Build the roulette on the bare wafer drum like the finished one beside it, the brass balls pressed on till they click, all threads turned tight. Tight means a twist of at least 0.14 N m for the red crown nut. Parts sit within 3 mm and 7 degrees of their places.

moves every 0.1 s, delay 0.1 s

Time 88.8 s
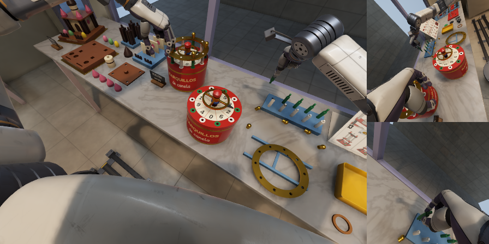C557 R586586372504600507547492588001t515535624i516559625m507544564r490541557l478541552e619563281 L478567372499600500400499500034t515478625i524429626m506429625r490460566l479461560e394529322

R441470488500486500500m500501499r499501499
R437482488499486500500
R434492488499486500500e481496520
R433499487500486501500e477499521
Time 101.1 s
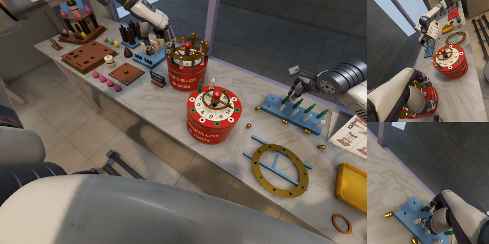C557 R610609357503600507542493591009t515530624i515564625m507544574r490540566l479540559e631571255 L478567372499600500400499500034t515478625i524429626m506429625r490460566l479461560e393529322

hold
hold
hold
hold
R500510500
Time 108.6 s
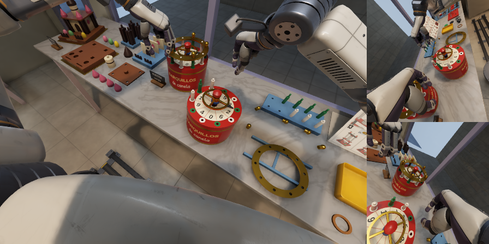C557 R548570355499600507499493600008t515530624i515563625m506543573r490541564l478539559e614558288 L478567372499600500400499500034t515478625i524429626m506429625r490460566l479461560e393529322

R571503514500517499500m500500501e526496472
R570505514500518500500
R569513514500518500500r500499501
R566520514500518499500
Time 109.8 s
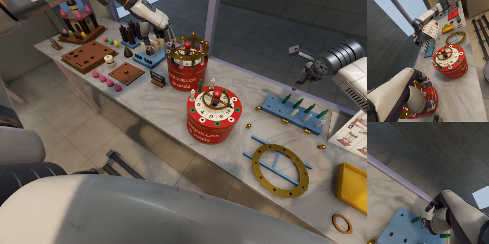C557 R619607369504600505564494577008t515530624i515563625m506543574r490540566l478539560e626569268 L478567372499600500400499500034t515478625i524429626m506429625r490460566l479461560e393529322

R502517501
hold
R499500501
hold
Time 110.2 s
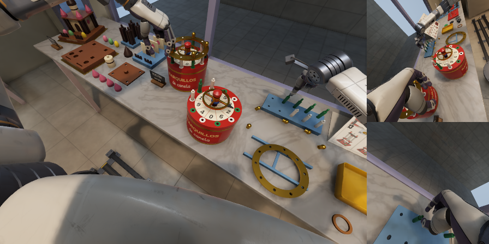C557 R619611369504600505564493576008t515530624i515563625m506543574r490540566l478539560e626571268 L478567372499600500400499500034t515478625i524429626m506429625r490460566l479461560e394529322

hold
R500511500
R499521500
R500527500
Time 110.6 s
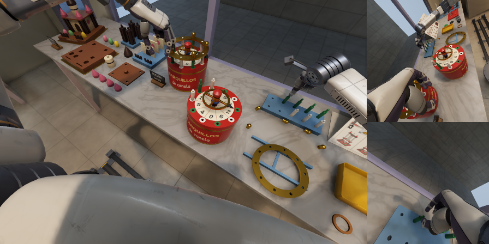C557 R619615369504600505564493576008t515530624i515563625m506543574r490540566l478539560e625573268 L478567372499600500400499500034t515478625i524429626m506429625r490460566l479461560e394529322

R500523501t500504500i501496500
R500514500
R500505500i501496500
Rt500503500i500496500
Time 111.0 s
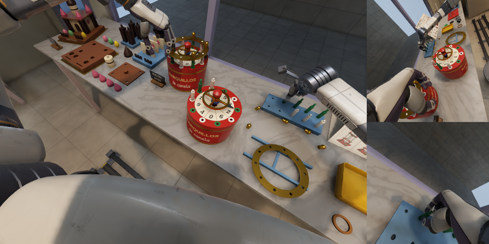C557 R619622370504600505564493577004t515533624i516560625m506543574r490540566l478539560e624575267 L478567372499600500400499500034t515478625i524429626m506429625r490460566l479461560e394529322

Rt500501500i500499500
Rt500505499i500495498m500500499r500501499l501500499
R500500500t501509497i501491496m500500497r500500497l501500497
Rt501510496i501490496
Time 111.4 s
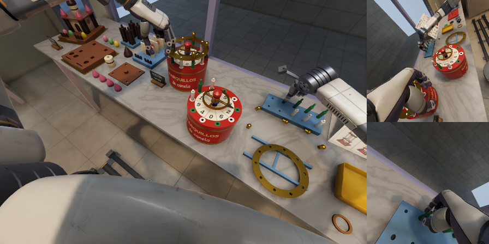C557 R619622370504600505564493576002t515534624i516558625m506544573r490540565l479539559e624575267 L478567372499600500400499500034t515478625i524429626m506429625r490460566l479461560e394529322

Rt501511496m500500497r500500497
Rt501511497m500500497r500500497l501501497
R500497500m500500497
R500488500m500500497r500500497
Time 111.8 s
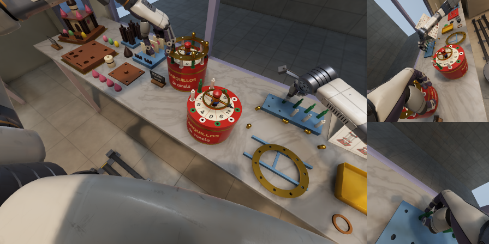C557 R619621370504600505564493576002t515534624i516558625m506544569r490540561l479540555e624575267 L478567372499600500400499500034t515478625i524429626m506429625r490460566l479461560e394529322

R498475500m500500497r500501497l500500498e503488502
R488461498501496500500e505483501
R475452496500492500500m500500497r500501497l500500498e505482501
R465448495500489500500e503483504
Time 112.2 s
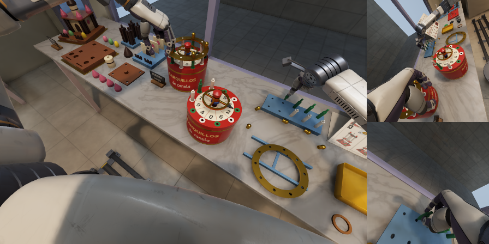C557 R614607369504600506560493580001t515534624i516558625m506544566r490541558l479540553e626570268 L478567372499600500400499500034t515478625i524429626m506429625r490460566l479461560e393529322

R460449495500488500500m500500497r500501498l500501498e500484508
R456452494500487500500e497484512
R451458493499486500500e495485514
R445469492499485500500m500501499r499502499l500501500e493490515
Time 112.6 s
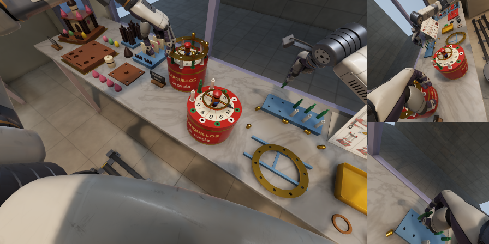C557 R599590367504600507547492588001t515535624i516558625m506544564r490542556l478541551e626565270 L478567372499600500400499500034t515478625i524429626m506429625r490460566l479461560e394529322

R440479492500485500500e490494517
R435490491500484500500e487499519
R434496491500483500500e485501520
R435501491499482501500e483502521
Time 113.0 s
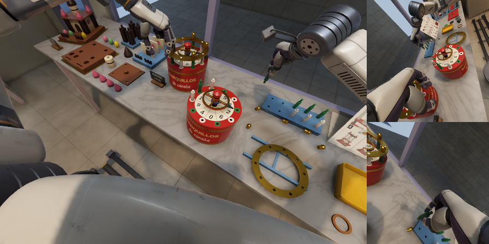C557 R570582363502600507523492597002t515535624i516558625m506545563r490543556l478542551e620562279 L478567372499600500400499500034t515478625i524429626m506429625r490460566l479461560e394529322

R435500491499482501500
R438500491500482501500
R443501492500483500500
R461509495500488500500
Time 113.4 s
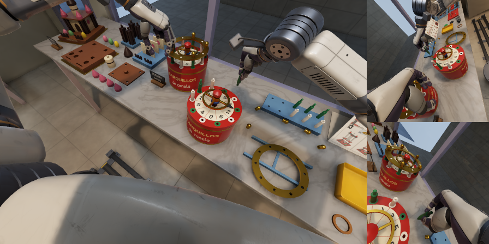C557 R547582359500600507501493600002t515535624i516558625m506545563r490543556l478542551e614563286 L478567372499600500400499500034t515478625i524429626m506429625r490460566l479461560e394529322

R479514497500493500500
R493512499
hold
R500500500500500501500
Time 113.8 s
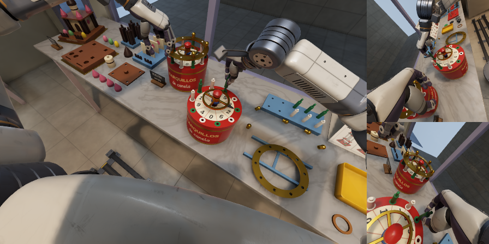C557 R539586358500600507492493599002t515535624i516558625m506545563r490543556l478542551e609566290 L478567372499600500400499500034t515478625i524429626m506429625r490460566l479461560e393529322

hold
hold
R501501500
R501502499
R500504499
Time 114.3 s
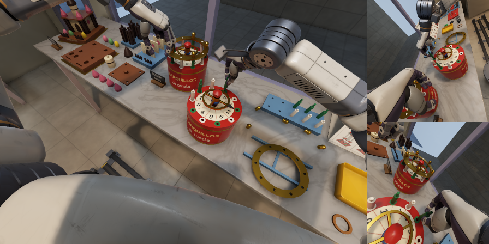C557 R539586358499600507492493599002t515535624i516558625m506545563r490543556l478542551e610566289 L478567372499600500400499500034t515478625i524429626m506429625r490460566l479461560e394529322

R500506500
R500507500
R500506500
R500506500
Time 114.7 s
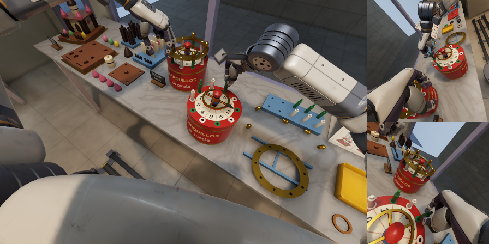C557 R539589358499600507492493599002t515535624i516558625m506545563r490543556l478542551e610567289 L478567372499600500400499500034t515478625i524429626m506429625r490460566l479461560e394529322

R500506500
R500506500
R500505500
hold
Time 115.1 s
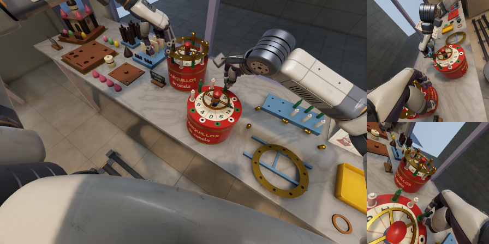C557 R539591358499600507492493599002t515535624i516558625m506545563r490543556l478542551e610568289 L478567372499600500400499500034t515478625i524429626m506429625r490460566l479461560e394529322

hold
hold
R500499500t500505499i501495499
R500498500t500501500i500499500
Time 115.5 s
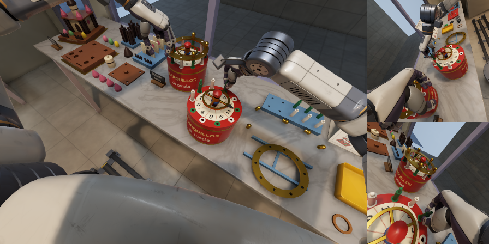C557 R539591358499600507492493599002t515534624i516559625m506545563r490543556l478542551e610569288 L478567372499600500400499500034t515478625i524429626m506429625r490460566l479461560e394529322

R500497500t500498500i500502500
R500495500t500498500
R500487500i500502500
R504479500500501500500
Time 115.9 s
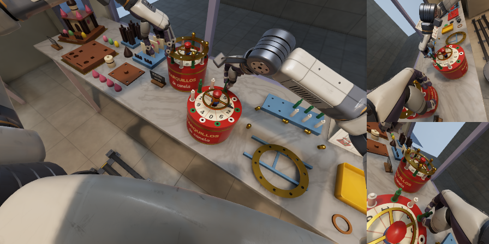C557 R539589358499600507492493599006t515532624i516561625m506545563r490543556l478542551e610568289 L478567372499600500400499500034t515478625i524429626m506429625r490460566l479461560e394529322

R523483501500506500500t500499500m500500501r500499501l500500501e511488493
R544495502500511500500t500498500i499501500m500499505r500498504l501498503e521493481
R559507503500514500500i499502500m500499504r500499503l501497504
R564515503500516500500m500499507r500499506l500499504
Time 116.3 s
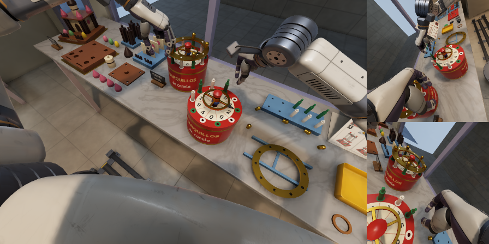C557 R554586359500600507505493600007t515531624i515563625m507544566r490541559l478540554e617565283 L478568372500600500400500500034t515478625i524429626m506429625r490460566l479461560e394529322

R564517503500516500500l500500503
R564517503500516500500m500501504r500500502l500500503
R564517503500516500500m500500502r500500502e518501472
R564517503500516499500m500500502r500500502e515500475
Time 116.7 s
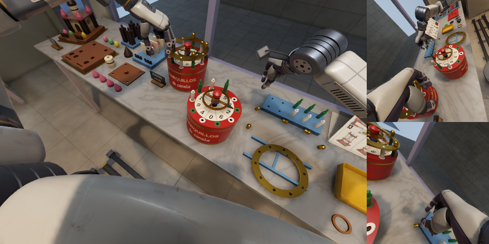C557 R578592360501600507524493597008t515530624i515564625m507544571r490541562l478540557e624567273 L478568372499600500400499500034t515478625i524429626m506429625r490460566l479461560e394529322

R564517503500516499500m500500502l501500502e512500478
R563517503500516500500m500500502r500500502e510501480
R564517503500517500500
R564517503500516500500r500499501
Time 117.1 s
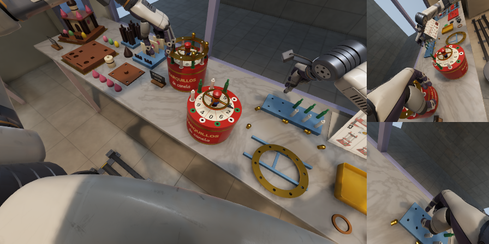C557 R604599361503600506546493589008t515530624i515564625m507544573r490541565l479539559e629567264 L478567372499600500400499500034t515478625i524429626m506429625r490460566l479461560e394529322

R561518503500515499500r500499501
R553521503500513499500
R533523502500509499500
R515522501
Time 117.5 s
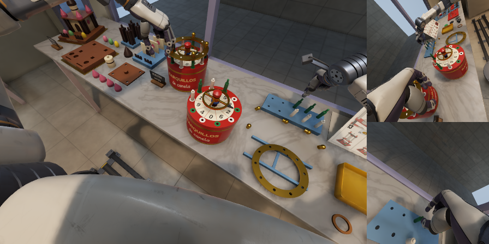C557 R628607362504600505563494577008t515530624i515564625m507543574r490540566l479540559e630569260 L478567372499600500400499500034t515478625i524429626m506429625r490460566l479461560e393529322

R503514500
R500505500
hold
hold
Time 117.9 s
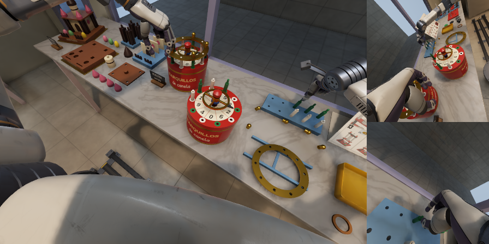C557 R630612362505600505564493576008t515530624i515564625m507543574r490540566l479540559e630571259 L478567372499600500400499500034t515478625i524429626m506429625r490460566l479461560e394529322

R499511500
R499521500e499505498
R499526500e499505498
R500521500501501500500t500504500i500496500
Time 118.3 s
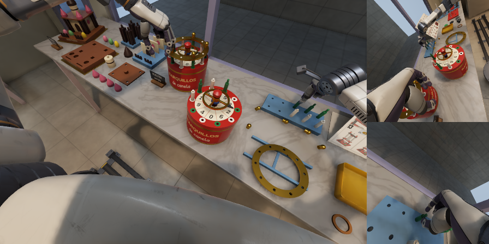C557 R629618362505600505564493577008t515530624i515564625m507543574r490540566l479540559e630572259 L478567372499600500400499500034t515478625i524429626m506429625r490460566l479461560e394529322

R500514500
Rt500504500i500496500
R500500500t500504500i500496500
Rt500501500i500499500
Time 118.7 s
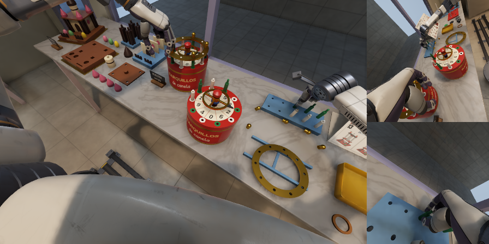C557 R629622362505600506565493576003t515534624i515560626m507543574r490540566l479540559e629573259 L478567372499600500400499500034t515478625i524429626m506429625r490460566l479461560e394529322

Rt501504498i501495498r500500499l500500499
R500500500t501509497i502491497m500500497r500500497l500500497
Rt501511496i502490496
Rm500500497r500500497l501501497
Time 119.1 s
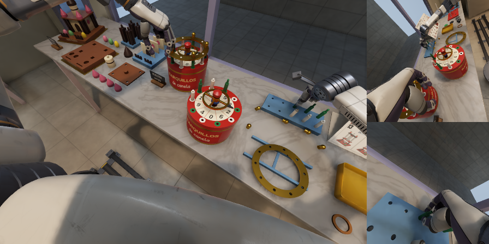C557 R629622362505600506565493576002t515534624i516559625m507544572r490540564l478540557e629573259 L478567372499600500400499500034t515478625i524429626m506429625r490460566l479461560e394529322

Rm500500497r500500497l501501498
R500497500t501510497m500500497l501501498
R500487500i501490497m500500497r500500497l500500498
R500474500500499500500
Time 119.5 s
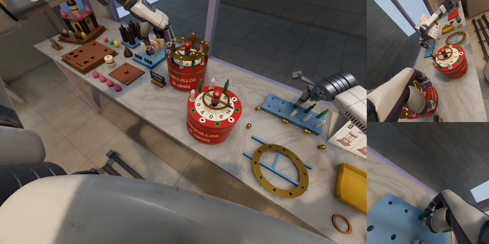C557 R629620362505600506565493576001t515535624i516559625m507544568r490540561l479541555e629573259 L478567372499600500400499500034t515478625i524429626m506429625r490460566l479461560e394529322

R500456500500497500500m500500497r500501497l500500498
R500443500500495500500
R500434500500494500500
R499433500499493500500m500500497r500501498l500501498e504474504
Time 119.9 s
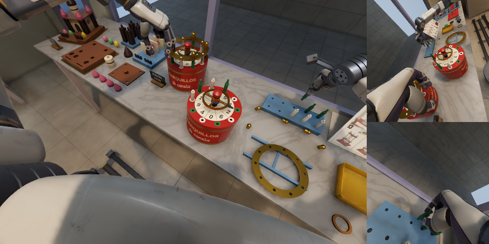C557 R629598362504600506560492580001t515535624i516559625m507544565r490541558l478541553e631566259 L478567372499600500400499500034t515478625i524429626m506429625r490460566l479461560e394529322

R495432499499491500500e503472505
R488435497500490500500
R472441493500487501500m500501499r500501499
R457453490500485500500
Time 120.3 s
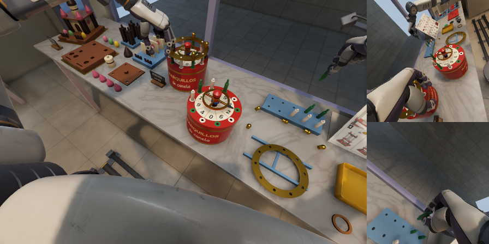C557 R624572361503600506548493588001t515535624i516559625m507544563r490542556l478542551e632556261 L478567372499600500400499500034t515478625i524429626m506429625r490460566l479461560e394529322

R445470488500485500500
R438485487500485500500
R434494485499485501500
R434498485499485501500e495499511
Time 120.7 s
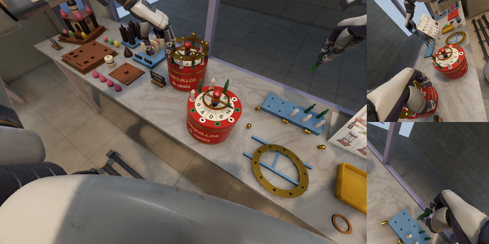C557 R599563355502600507528493596002t515535624i516559625m507545563r490542556l478542551e631554265 L478567372499600500400499500034t515478625i524429626m506429625r490460566l479461560e394529322

R433500485500486500500e493498514
R433501485500486500500
R432501485499485501500
R433501485499485501500
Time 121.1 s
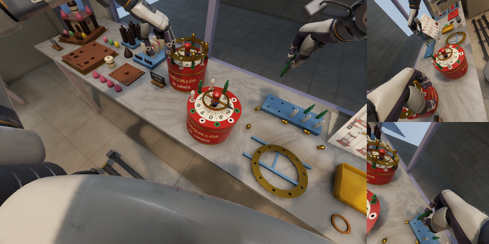C557 R572564349501600507507493599002t515535624i516559625m507545563r490542556l478542551e626555272 L478568372499600500400499500034t515478625i524429626m506429625r490460566l479461560e394530322

R433500486500485500500
R433500485500486500500
R433500485500486501500e473494532
R433499485500485501500e470493532
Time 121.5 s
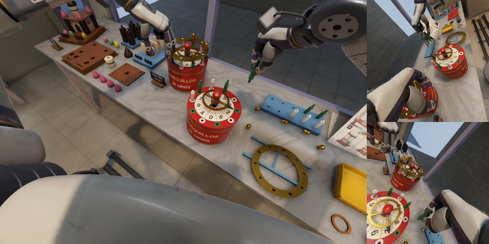C557 R544564343499600507487493599002t515535624i516559625m507545563r490542556l478542551e617554285 L478568372499600500400499500034t515478625i524429626m506429625r490460566l479461560e394529322

R434500485499485500500
R434501485500485500500
R437509486500484500500
R444520488500482501500
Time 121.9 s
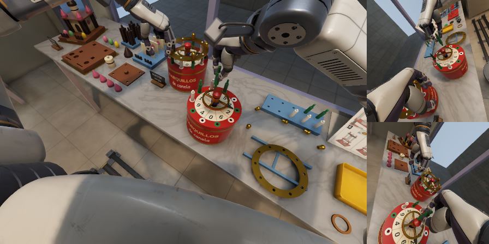C557 R517565337498600507466493594002t515535624i516559625m507545563r490542556l478542551e602552298 L479568372499600500400499500034t515478625i524429626m506429625r490460566l479461560e394529322

R464538492499481501500
R485551496500482501500
R499547499500488501500
R502533500500494501500
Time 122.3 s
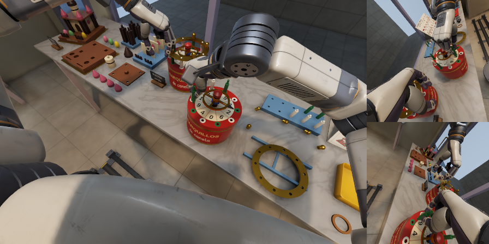C557 R507582334496600506445493583002t515535624i516559625m507545563r490542556l478542551e599565298 L478568372499600500400499500034t515478625i524429626m506429625r490460566l479461560e393529322

R500517500
hold
hold
hold
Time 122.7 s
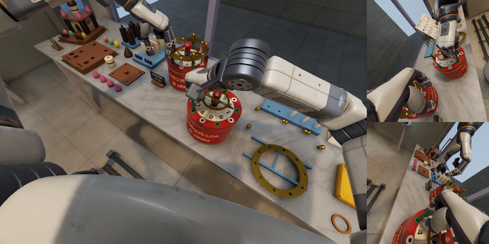C557 R507587334496600505443493582002t515535624i516559625m507545563r490542556l478542551e600568297 L479568372499600500400499500034t515478625i524429626m506429625r490460566l479461560e394529322

hold
hold
R501500500
R502501500
R502502500
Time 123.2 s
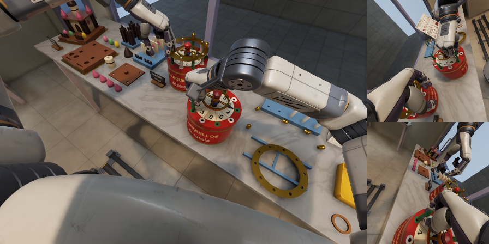C557 R507587335496600505443493582002t515535624i516559625m507545563r490542556l478542551e601568297 L478568372499600500400499500034t515478625i524429626m506429625r490460566l479461560e394529322

R501502500
R500503500
R500504500
R500506500
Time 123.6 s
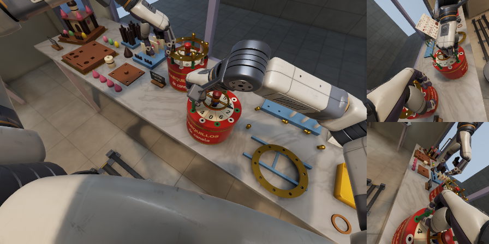C557 R507587335496600506443493582002t515535624i516559625m507545563r490542556l478542551e601568296 L478568372499600500400499500034t515478625i524429626m506429625r490460566l479461560e393529322

R500506500
R500506500
R500506500
R500506500
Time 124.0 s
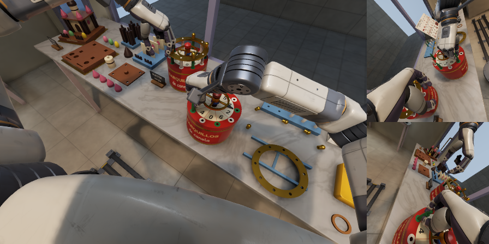C557 R507590335496600505443493582002t515535624i516559625m507545563r490542556l478542551e601570295 L478568372499600500400499500034t515478625i524429626m506429625r490460566l479461560e394529322

R500506500
R500505500
hold
hold
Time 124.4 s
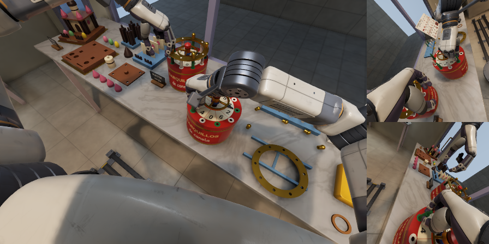C557 R507592335496600506443493582002t515535624i516559625m507545563r490542556l478542551e601571295 L478568372499600500400499500034t515478625i524429626m506429625r490460566l479461560e394529322

R500499500t501509497i502491497r499501500
Rt500504499i500496499r500501500
R500498500t500499500i500501500r500499500e500494502
R500495500t500497500i499503500r500499500
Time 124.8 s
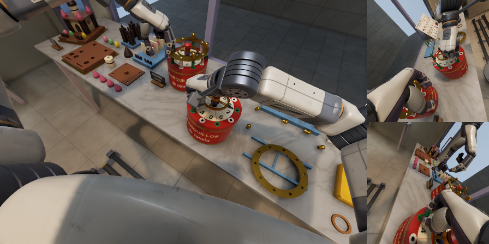C557 R507592334496600505443493582002t515534624i516559625m507545563r490543556l478542551e601570295 L478568372499600500400499500034t515478625i524429626m506429625r490460566l479461560e394530322

R501484500
R504472501500503500500
R516459503500515500500t500499500i500501500m500500502r500500502l500499501
R533453505500528500500t500499500i500501500m500497504r500499506l501497503
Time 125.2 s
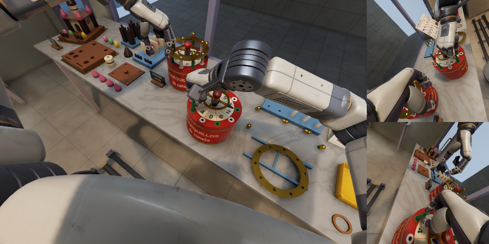C557 R509583335496600506446493584006t515532624i515562625m507545563r490542556l478542551e602563297 L478567372499600500400499500034t515478625i524429626m506429625r490460566l479461560e394529322

R551464506500531500500i500502500m499499507l501498505
R564480508500527499500t500498500m499500504r500499503
R571493510500522499500m500500503r500500502l500500502
R572498510500519500500m500501504r500500502l500500502
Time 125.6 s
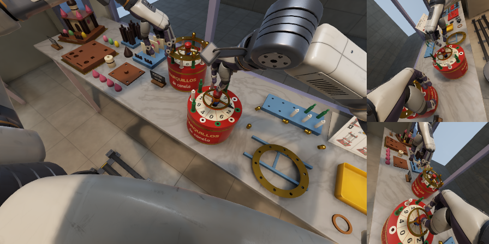C557 R531571338499600507483493598008t515530624i515564625m506543568r490541562l479539556e612557290 L478567372500600500400500500034t515478625i524429626m506429625r490460566l479461560e394529322

R572501510500517500500e537499459
R571501509500517499500m500501504r500500502
R571502510500517499500r500500502l500500502
R571505510500518500500t500500501r500500502
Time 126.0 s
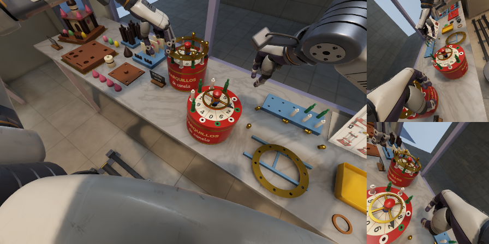C557 R560571342500600507508493599009t515530624i515564625m507544573r490541564l478539557e626557273 L478567372499600500400499500034t515478625i524429626m506429625r490460566l479461560e394529322

R570513510500518500500m500500501
R568521509500518499500l501500501
R564531509500518499500e512507470
R559537508500518499500e509508474
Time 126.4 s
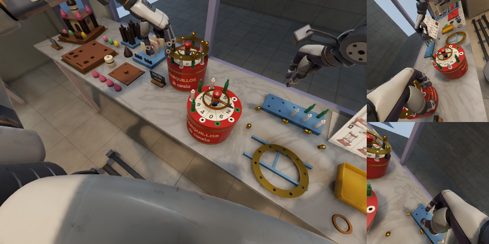C557 R585575345502600507530493595009t515530625i515564625m507544574r490541566l478539559e631559262 L478567372499600500400499500034t515478625i524429626m506429625r490460566l479461560e394529322

R555544508500517500500e506511478
R552549507500517500500e503512484
R548551507501516499500
R541549506501514499500
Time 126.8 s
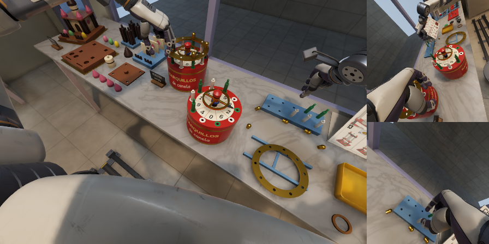C557 R611595349503600505555494583009t515530625i515564625m507544574r490541566l479539559e634564252 L478567372499600500400499500034t515478625i524429626m506429625r490460566l479461560e394529322

R526542504500509500500
R511531502500504500500
R502517501
hold
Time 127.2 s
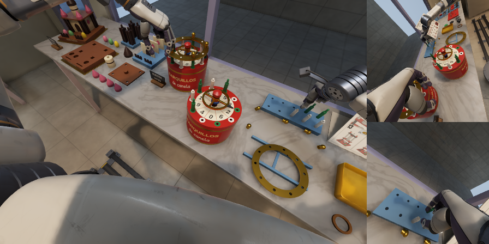C557 R621610350504600505564494576009t515530625i515564625m507544574r490541566l479539559e634568250 L478567372499600500400499500034t515478625i524429626m506429625r490460566l479461560e393529322

hold
hold
hold
R499510500
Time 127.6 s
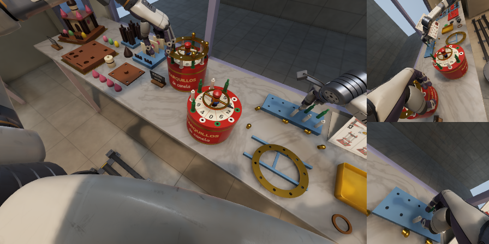C557 R621612350504600505564493576009t515530625i515564625m507544574r490541566l479539559e634569250 L478567372499600500400499500034t515478625i524429626m506429625r490460566l479461560e394529322

R499521500
R499526500
R500522500t500506500i500496501
R500513500
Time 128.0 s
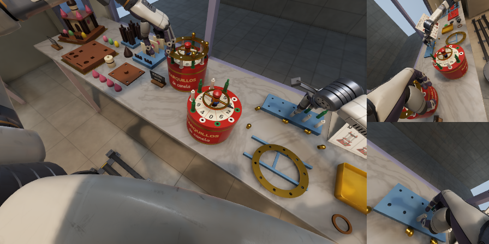C557 R621620350504600505564493577008t515531625i515564625m507544574r490541566l479539559e633572250 L478567372499600500400499500034t515478625i524429626m506429625r490460566l479461560e394529322

Rt500506500i500495500
Rt500506500i501493500
Rt500503499i501494499
Rt501508497i502491497m500500498r500500499l500500499
